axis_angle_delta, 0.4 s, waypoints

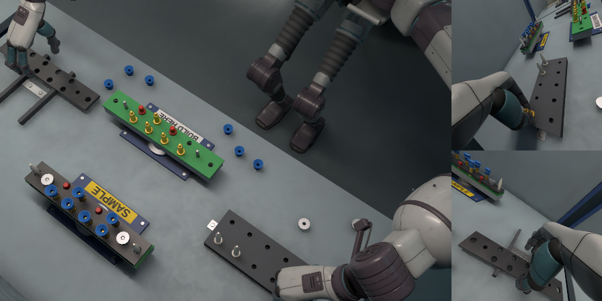R 790 -416 78, 0 0 -100, 100 5 0, 71, tips 22 12 154, 30 104 155, 6 104 155. L 853 448 58, 0 2 -100, -69 73 1, 0, tips 21 -42 153, 24 -71 155, 9 -54 92. Base. Camera 1088 429 1058, -36 -27 -89, -63 78 2

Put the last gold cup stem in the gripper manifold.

right position: 0.0 0.0 0.0; rotation: 0.45 -0.57 -0.69 0.9; gripper: 7.1; thumb: 0.0 0.0 0.0; index: 0.0 0.0 0.0; middle: 0.0 0.0 0.0
left position: -0.4 -1.3 2.8; gripper: 0.0; thumb: 0.2 -1.5 -0.5; index: 0.3 1.5 -0.5; middle: 0.0 0.1 -0.7
base: 0.0 0.0 0.0
